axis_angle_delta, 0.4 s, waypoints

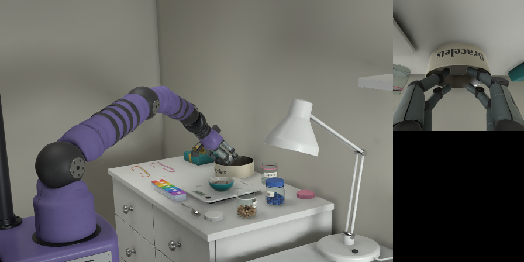R 772 416 881, 64 6 -76, -10 100 0, 30, tips 18 -23 147, 18 23 147, -18 23 147, -18 -23 147. Camera -267 -1308 1426, 46 86 -21, 88 -48 -4

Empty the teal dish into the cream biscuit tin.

position: -2.5 -0.3 -0.5; rotation: -0.21 0.74 0.64 0.2; gripper: 3.0; index: 0.0 0.0 0.0; middle: 0.0 0.0 0.0; ring: 0.0 0.0 0.0
